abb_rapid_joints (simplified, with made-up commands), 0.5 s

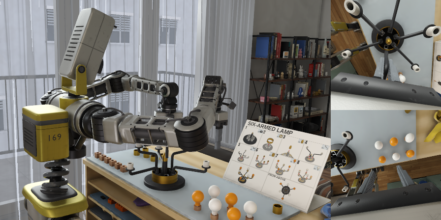R joints 97 70 -73 106 99 -112 36, 390 -351 267, 0 0 -100, 3 -100 0, 60. L joints 107 -3 -96 78 -71 87 -39, 406 -92 216, 0 0 -100, 88 -47 0, 11. Torso joints 443. Base. Camera -500 -1215 613, 61 77 -18, 79 -62 3
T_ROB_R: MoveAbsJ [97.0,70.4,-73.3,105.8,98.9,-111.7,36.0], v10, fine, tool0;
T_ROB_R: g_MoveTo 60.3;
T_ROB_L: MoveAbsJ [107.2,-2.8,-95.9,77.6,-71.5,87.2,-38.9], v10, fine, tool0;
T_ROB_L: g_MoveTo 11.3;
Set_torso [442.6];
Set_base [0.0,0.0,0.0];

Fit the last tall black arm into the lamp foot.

T_ROB_L: MoveAbsJ [104.1,-3.3,-98.7,78.5,-74.0,83.7,-38.4], v80, fine, tool0;
T_ROB_L: g_MoveTo 0.3;
Set_base [-0.1,0.0,0.0];
